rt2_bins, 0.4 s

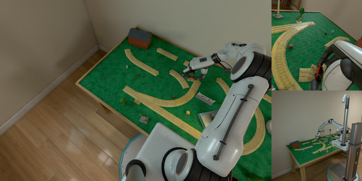R 629 150 816, -15 -5 -99, -39 92 1, 28, tips 24 32 155, 24 99 157, 9 64 89, -14 60 80, -31 59 72. Base. Head 35 63. Camera -6 193 1597, 37 26 -89, 58 -82 0

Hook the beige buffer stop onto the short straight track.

0 190 92 118 127 128 74 231 128 128 128 128 128 128 128 128 128 128 128 128 128 128 128 128 128 128 128 128
